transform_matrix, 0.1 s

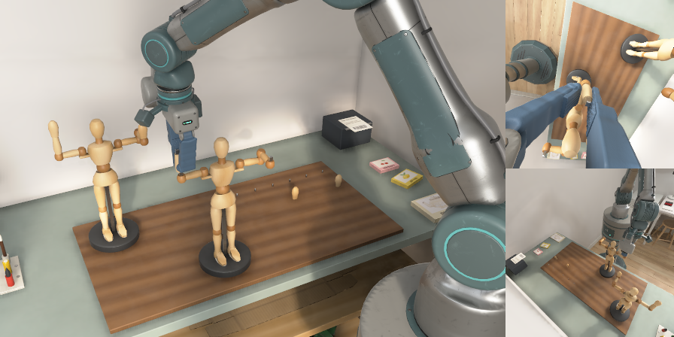R 470 380 293, 10 -3 -99, 97 21 9, 15. Camera -488 466 844, 83 -20 -51, -23 -97 0
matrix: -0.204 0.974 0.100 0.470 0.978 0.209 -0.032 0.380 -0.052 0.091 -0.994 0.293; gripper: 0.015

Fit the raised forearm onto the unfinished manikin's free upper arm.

matrix: -0.205 0.974 0.101 0.470 0.977 0.209 -0.031 0.379 -0.051 0.092 -0.994 0.291; gripper: 0.012
